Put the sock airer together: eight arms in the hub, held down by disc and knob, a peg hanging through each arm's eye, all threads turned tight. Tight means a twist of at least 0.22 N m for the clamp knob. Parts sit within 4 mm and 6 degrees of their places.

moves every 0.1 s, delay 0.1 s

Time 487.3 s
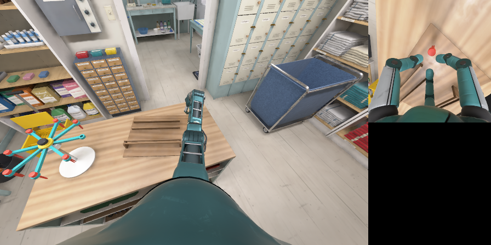C553 R513666404497599515517515403033t500475652i521512652m478512653e509613313 E503552

R501507502501501500500
hold
hold
hold
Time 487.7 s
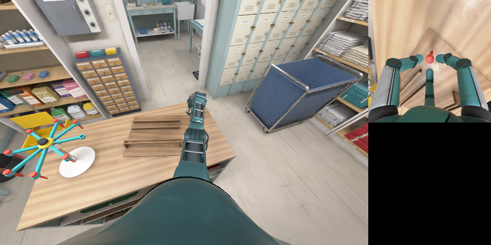C553 R515668405497599515516516402033t500475652i521512652m478512653e510613313 E503552

hold
hold
R498504500
R497508500
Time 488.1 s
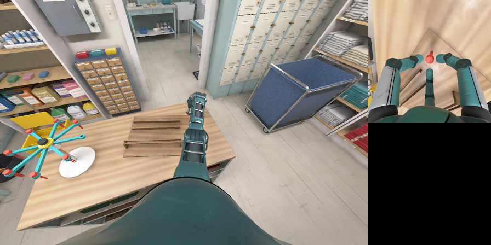C553 R514669405498599516516516403033t500475652i521512652m478512653e509613313 E503552

R498512500
R499513501500499500500
R500511500
R500506500500500500500
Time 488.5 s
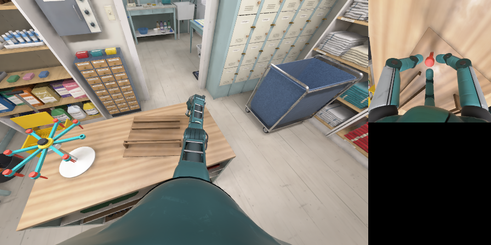C553 R513674405497599515517515403033t500475652i521512652m478512653e509612314 E503552

hold
hold
hold
Rt500505500i496498500m504497500
hold
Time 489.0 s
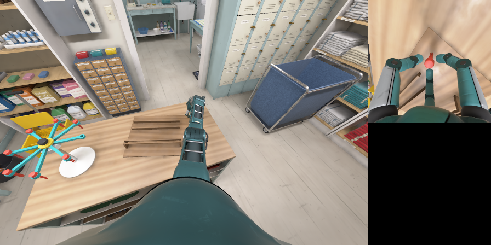C553 R514674405497599515516516403031t500476652i521512652m479512653e509612314 E503552

Rt500505500i496498500m504497500
Rt500505500i496498500m505497500
Rt500505500i496498500m505497500
Rt500505500i496498500m505497500
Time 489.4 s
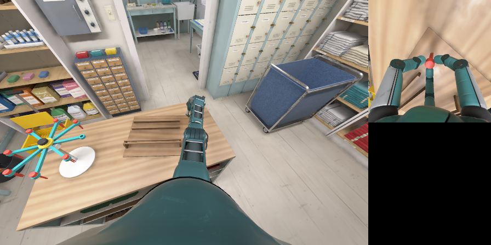C553 R514674405497599515516516403020t500482653i516509653m484509653e509612314 E503552

R500497500t500501499i499499499m502499499
R499494500t500510494i486492492m514492491
R494486500500499500500t500520488i474485482m526485481
R485479498500497500500t500526484i468481475m532481474
